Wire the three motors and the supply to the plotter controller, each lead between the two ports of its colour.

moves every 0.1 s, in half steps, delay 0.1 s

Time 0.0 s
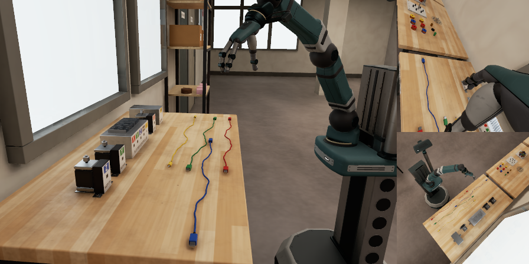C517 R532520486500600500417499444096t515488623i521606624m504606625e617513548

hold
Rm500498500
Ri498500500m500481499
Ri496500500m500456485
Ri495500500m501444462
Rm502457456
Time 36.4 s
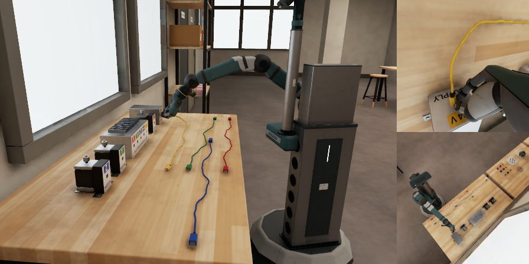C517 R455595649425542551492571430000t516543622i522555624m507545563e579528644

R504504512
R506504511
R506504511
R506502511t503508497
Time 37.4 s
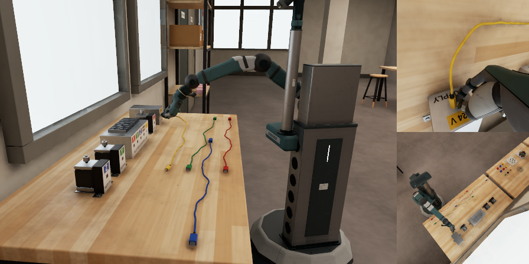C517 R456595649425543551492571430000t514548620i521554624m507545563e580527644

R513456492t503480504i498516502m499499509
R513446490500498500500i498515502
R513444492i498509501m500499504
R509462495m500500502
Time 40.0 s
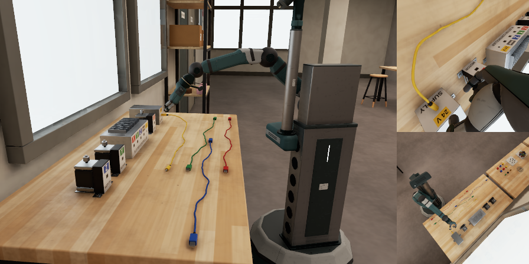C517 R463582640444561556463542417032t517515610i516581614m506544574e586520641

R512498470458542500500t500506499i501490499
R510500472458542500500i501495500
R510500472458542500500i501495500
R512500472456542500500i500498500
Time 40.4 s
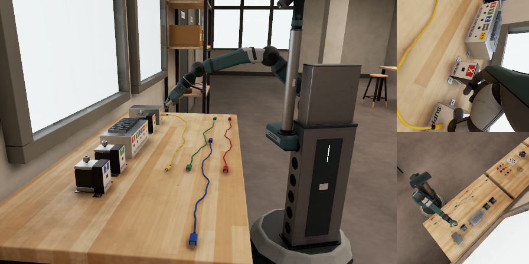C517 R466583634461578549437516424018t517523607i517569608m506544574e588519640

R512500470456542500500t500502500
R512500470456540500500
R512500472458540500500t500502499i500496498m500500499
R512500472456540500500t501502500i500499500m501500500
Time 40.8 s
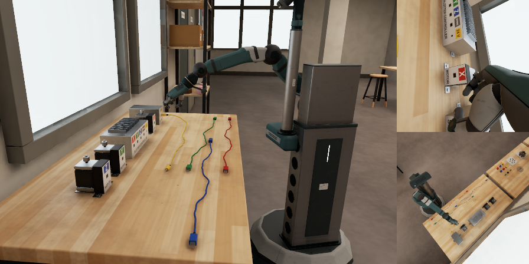C517 R469584627474591531416494446016t517524607i517568608m506544574e590517639

R512500472455540498500t501504499i501496499m500500499
R512502472455540498500t501501501i500501501m500500501
R514500472455538498500
R514500472453538498500t500499500
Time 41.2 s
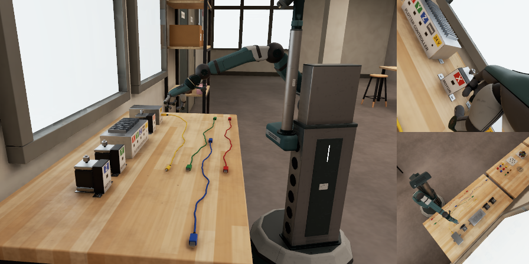C517 R471584620480598506404482477011t518528606i518565607m506543574e593515639

R512502470453538498500
R512502470453538498500
R514500470453536496500
R514500472453536496500
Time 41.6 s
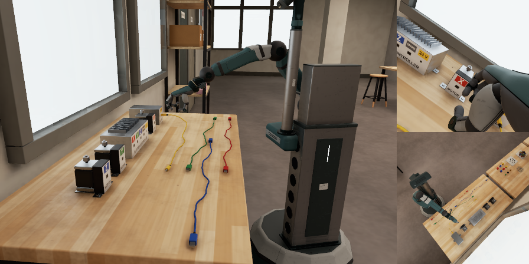C517 R474584613479595477402481511013t518527606i518566608m506543574e596513638

R512502472455534496500
R511502474457530498500
R511502476463526497500
R508502483471520496500
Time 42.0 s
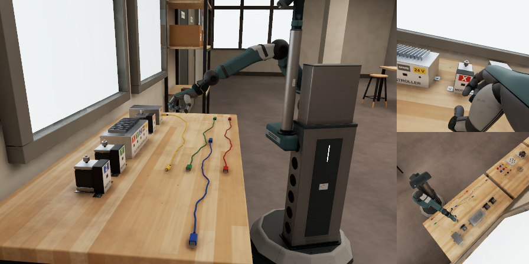C517 R477584606472584452409492540013t518527606i518566608m506543574e599511637

R505500489484512498500
hold
hold
R500500500500500500500
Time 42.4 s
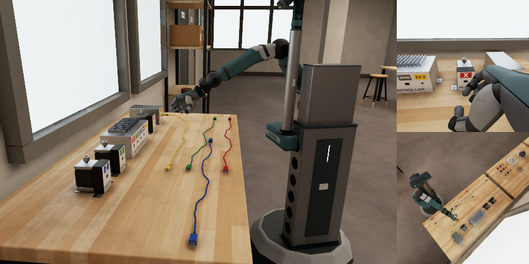C517 R478584603469577444413500549013t518527606i518566608m506543574e600511636

B499500499
B495500493
B488500482
B479501468
R500498502 B470501455
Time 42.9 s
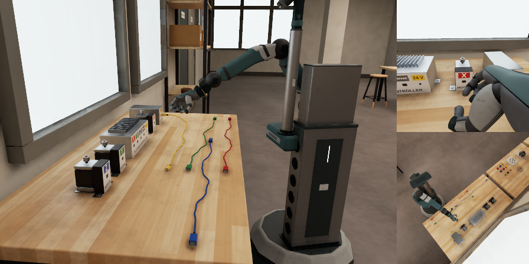C517 R477584605467577445414500551013t518527606i518566608m506543574e600511635

B463502446
B457502438
R501500502 B453503431
B450503426
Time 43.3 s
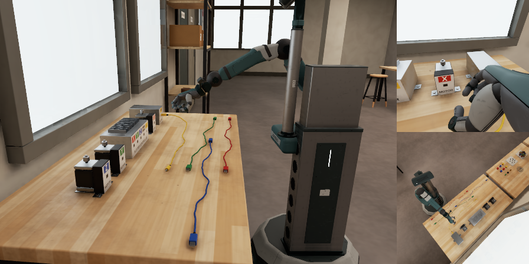C517 R477584618459577451423500564013t518527606i518566608m506543574e603510628

B450504425
B450504426
B452503430
B456503437
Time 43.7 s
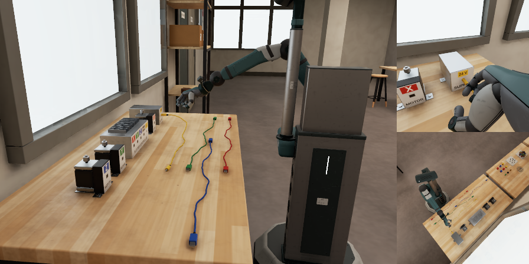C517 R480584635449577461440500580013t518527606i518566608m506543574e605510617

B462502443
B468502452
R500500500 B476501465
R500500500 B484501478
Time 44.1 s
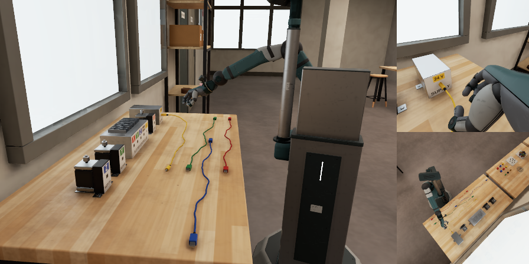C517 R485584647443577471455500589013t518527606i518567608m506543574e604510607

R500500500 B493501491
R500500500 B499501502
B501501514
B501501526
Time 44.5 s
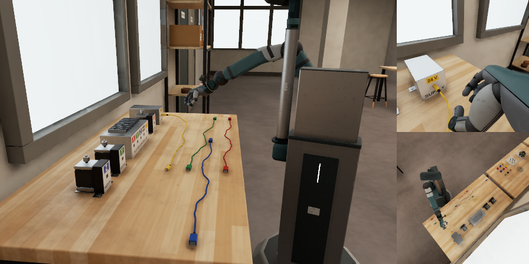C517 R485584649442577473458500591013t518527606i518567608m506543574e604511605

R499500496 B500501538
B500501548
B500501557
R499498498 B500501564
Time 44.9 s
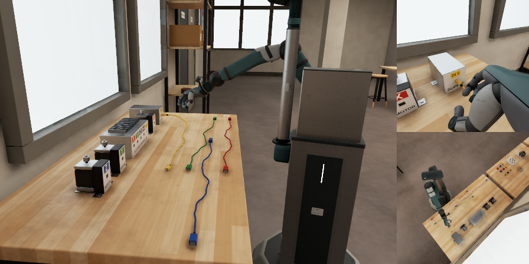C517 R478584632445577466448500586013t518527606i518567608m506543574e600511601

B500501570
R501500497 B500501575
B499501578
B499501578
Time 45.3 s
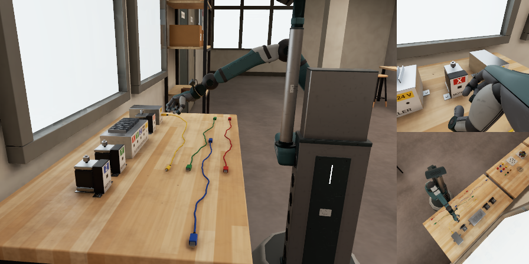C517 R469584597453577456432500573013t518527606i518567608m506543574e595511592

B499501577
B500501574
B500501569
B499501563
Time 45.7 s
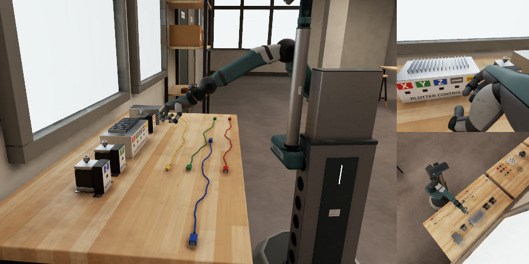C517 R468584556465577446417500555013t518527606i518567608m506543574e592511581

B499501555
R500498500 B499501546
B499501535
R500500502 B499501523
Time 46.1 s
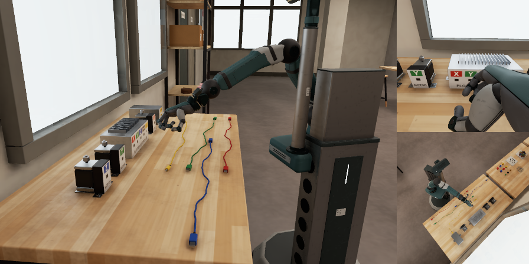C517 R473584527474577441408500540013t518527606i518567608m506543574e591511573

B500501512
R500500504
hold
hold
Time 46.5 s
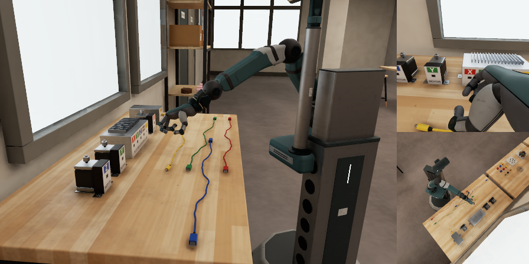C517 R475584520477577440407500536013t518527606i518567608m506543574e591511571

hold
R500504498 B500500500
R504524488502496500500
R508546476504494498500
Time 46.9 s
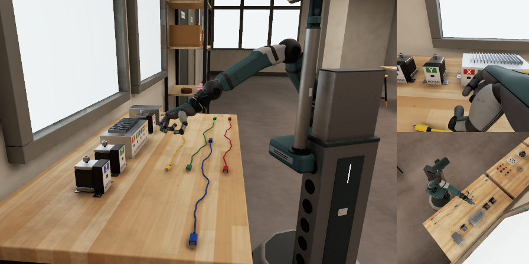C517 R475584521477577440407500536013t518527606i518567608m506543574e591511571

R508558468506492498500
R508562468506490498500
R508554472504492498500
R506540478502494498500
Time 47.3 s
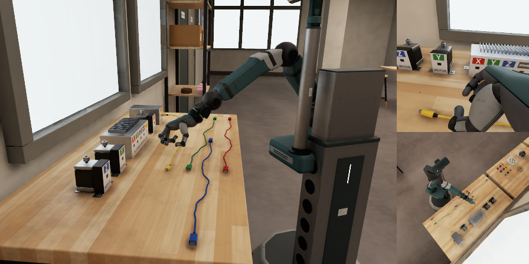C517 R476594516481579442405500531013t518527606i518567608m506543574e587514567

R504520488502496500500
R502506496
hold
hold
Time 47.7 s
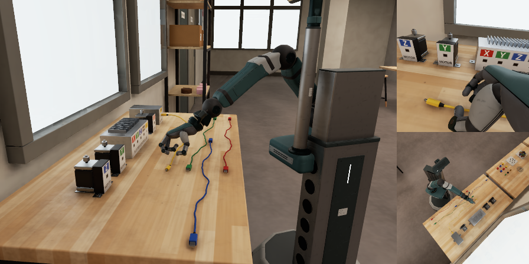C517 R478601512484580443404500528013t518527606i518567608m506543574e585516565

R496506482500498500500i500499499
R492512462500494500500t500503499i501496498m500500499
R488518450500492500500t500501500i500499499m500500499
R490518450500492500500t500505499i500496499m500500498
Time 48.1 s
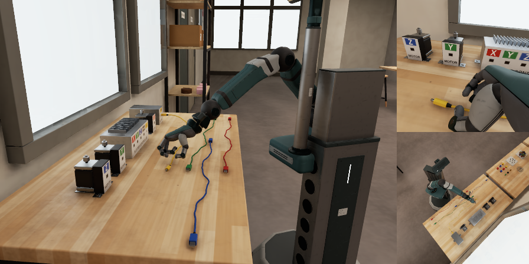C517 R476603506485580442403500525011t518528606i518565607m506543574e583518564

R492518460500494500500t500500501i500501501m500500501
R494518470500496500500t500503499i500497499m500500499
R496520482t500499501i500502501m500500501
R500520494
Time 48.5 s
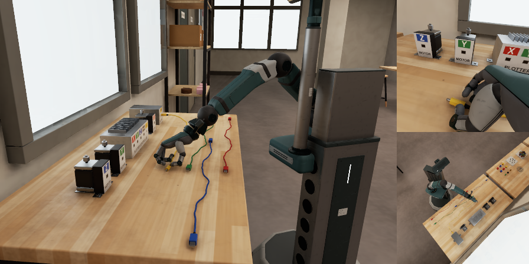C517 R475607498488581442402500521008t518530606i518563607m506543573e579523559

R500510500
hold
R500502500
Rt500505500i500495500
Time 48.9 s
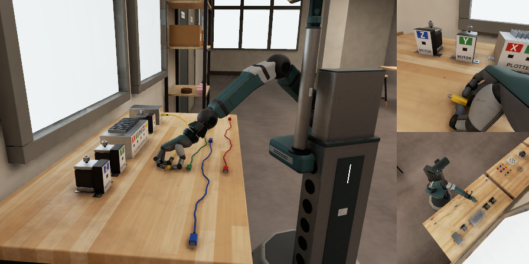C517 R475609498488581442402500521010t518529606i518565608m506543574e578525558

hold
Ri500495500
Ri501495500
Rt500497500i501495500
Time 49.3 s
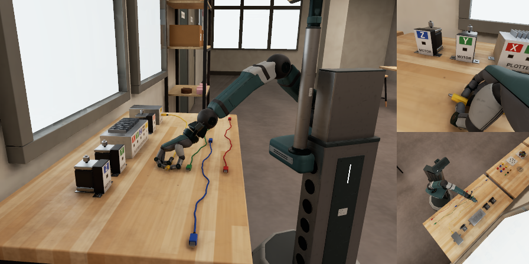C517 R475609498488581442402500521004t518533607i518561608m506543574e578525558

Ri501495500
Rt500503498i500496498
Rt500510496i501492495m500500497
Rt501515494i502489493
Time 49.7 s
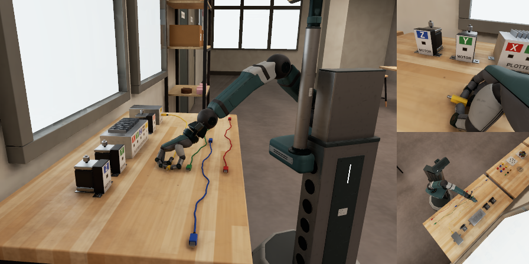C517 R475609498488581442402500521002t518532606i519556607m506543574e578525558

Rt501512495i502491495m500500497
Rt501510496i502492496m500500497
R500500500t501511495i502491495m500500497
Rt501512494i501489494m500500497
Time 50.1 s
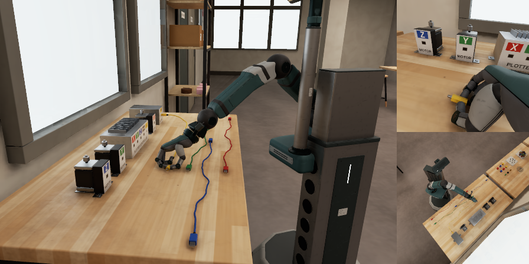C517 R475609498488581442402500521001t518534606i520556607m506543569e578525558

Rt501511494i501490494m500500497
Rt500507497i500493497m500500497
Rt500505498i501495498m500500497
R500480500m500500497
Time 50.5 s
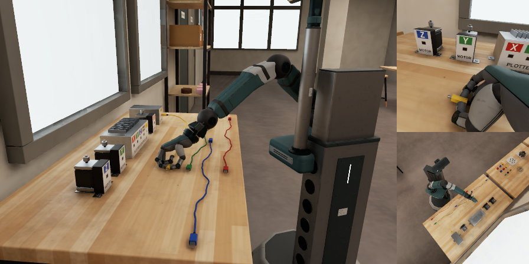C517 R475609498488581442402500521000t518535606i519557608m506544566e578525558

R500452500t500506497i501494497m500501498
R502432516504498500500t501506497
R502428538510498498500m500501499
R502436562516496498500
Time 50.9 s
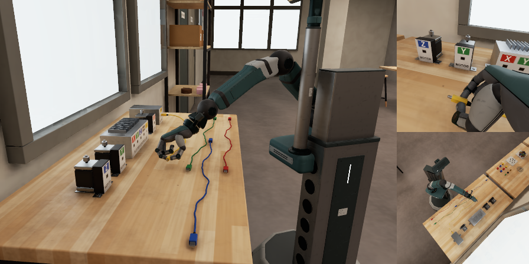C517 R475599501488582444402500521001t517534606i519557608m506544563e581521560

R502450580520496496500
R502462582520496496500
R502470572518496496500
R502480546512496496500
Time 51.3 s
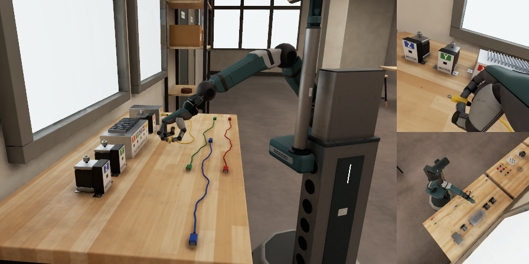C517 R475589517492589455402500518001t517534606i519557608m506545563e586515567

R500492520
hold
R500500502
R500498502500500500500
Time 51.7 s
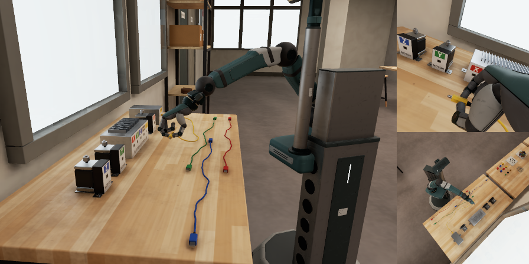C517 R475588521493591459401500517001t517534606i519557608m506545563e587514569

B500500493
B500500477
R500500502 B500500459
R500500504 B500500448
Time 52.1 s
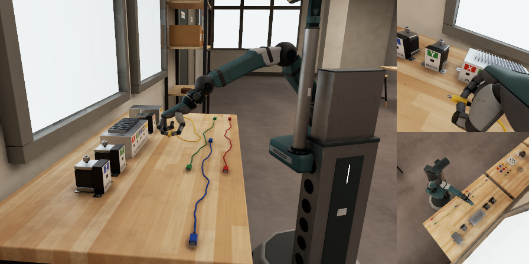C517 R474588526492591459402500520001t518534606i519557608m506545563e587514571

R500500502 B500500447
B500500455
B500500471
B498500488
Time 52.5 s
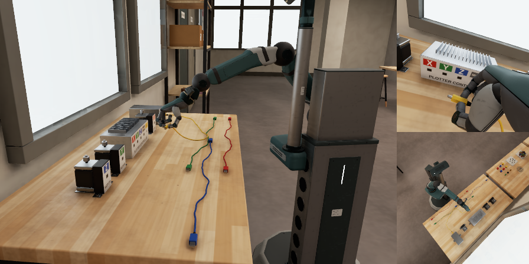C517 R469588553486591461406500535001t517534606i519557608m506545563e587514579

R501500496 B490500491
B477500483
R500500500 B463501471
B452501463
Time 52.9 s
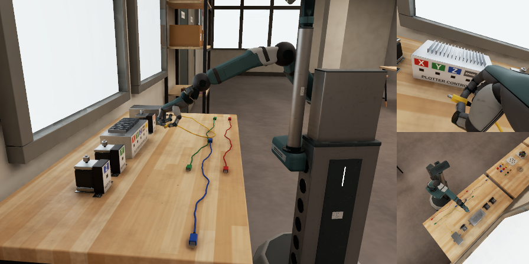C517 R469588555484591461408500540001t518534606i519557608m506545563e588514577

B444502456
B439502451
R501498502 B438503448
B441503450
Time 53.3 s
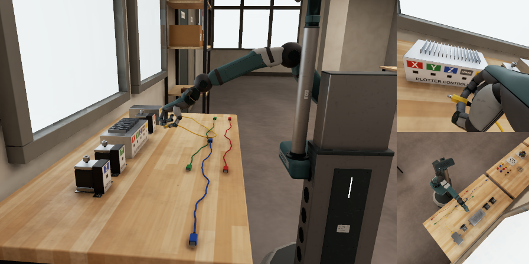C517 R469588554479591464415500552001t518534606i519557608m506545563e590514560

B447502456
B455501464
B466501472
R501500502t500505498 B480501482
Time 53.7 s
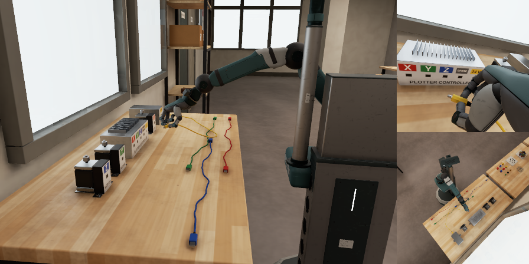C517 R470588554474591467422500563001t518534606i519557608m506545563e590514544

R500500500
hold
hold
hold
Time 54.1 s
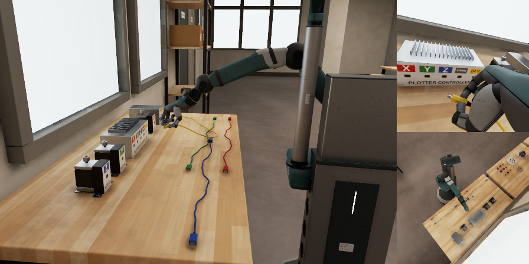C517 R470588554474591468423500564002t517534607i519556608m506545563e590514540

hold
R501502506495508498500 B500500500
R502506512487516498500
R503510517482522496500
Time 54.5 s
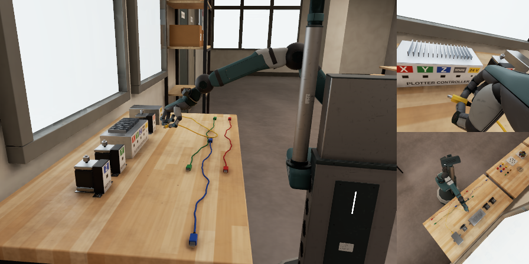C517 R470588555473590466426503567002t517534607i519556608m506545563e590514540

R504510519479526496500
R502510520479528496500
R505510520479528496500
R505510520479528496500
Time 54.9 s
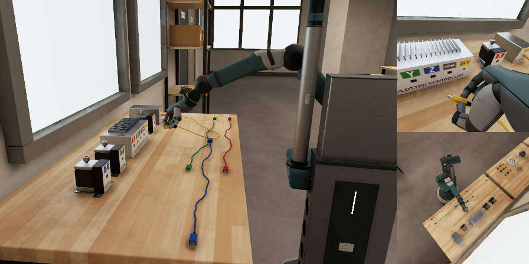C517 R470590559468585458440516578002t517534607i519556608m506545563e589515542

R503510521481528495500
R502510520482528496500
R502512520482528496500
R505510520482528496500
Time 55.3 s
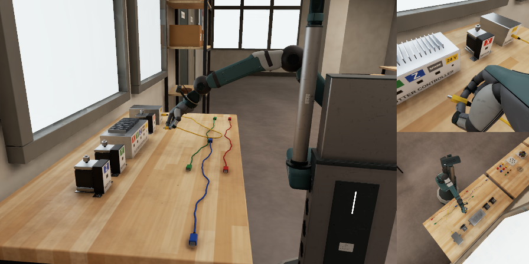C517 R470592562462580453455529585002t517534607i519556608m506545563e587516543

R505510520482530496500
R502510520482530496500
R502510520481530495500
R503510521483530494500
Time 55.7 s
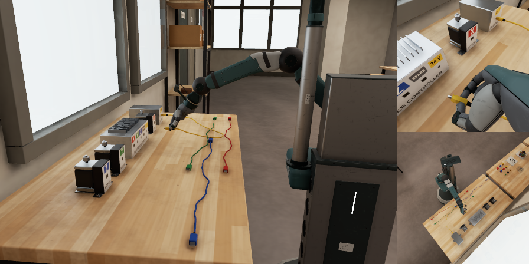C517 R470594566453574451475542587002t517534607i519556608m506545563e586518545

R505508520484530495500
R504510519485528497500
R499510519485528497500
R487512517486524496500
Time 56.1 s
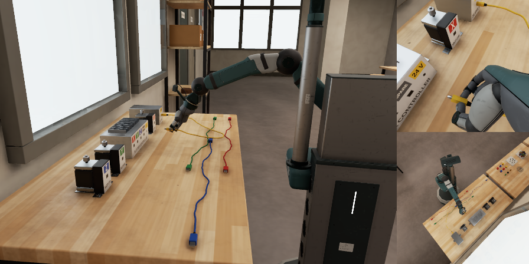C517 R470596571444569453498555583002t517534607i519556608m506545563e585519547

R472514516491518496500
R463514512495510498500
R463510507t500507497i501493496
R476504502t500506497i501494496
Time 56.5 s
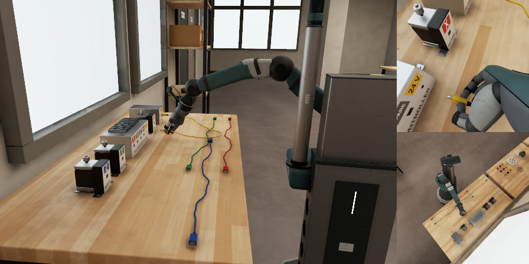C517 R464599574440567456509560579002t517534607i519556608m506545563e579526549

Rt500505497
Ri501494497
hold
R497500499
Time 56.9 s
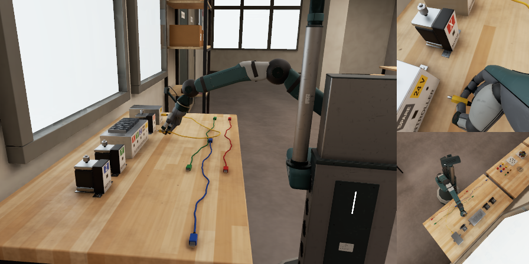C517 R462599574440567456509560579001t516534606i519556607m506545563e576529549

R480500502498502501500
R464502502496506500500
R460504502496506500500t501506497
R464502502497506502500t501507497i502493496
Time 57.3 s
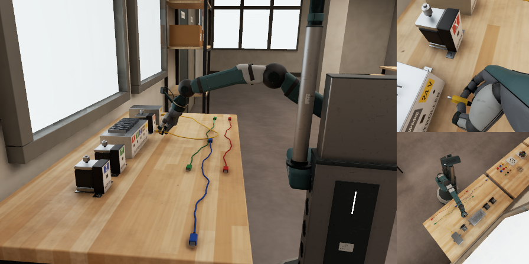C517 R457600574439566456511562578001t516534606i519556608m506545563e573533550

R480498502t501509496i502491495
Rt501507497i501493496
Rt501505497i500495497
hold
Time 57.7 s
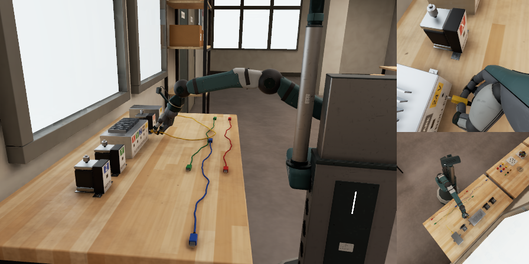C517 R453600575438565457512563577001t516534606i519556607m506545563e570538550

R500500500
R497500499
R491502500
R487502501
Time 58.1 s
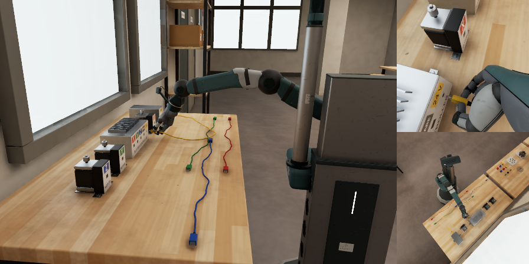C517 R452600574438565457512563577001t517534606i519557607m506545563e570539550

R489500501
R494500501
R494498501
R494498501
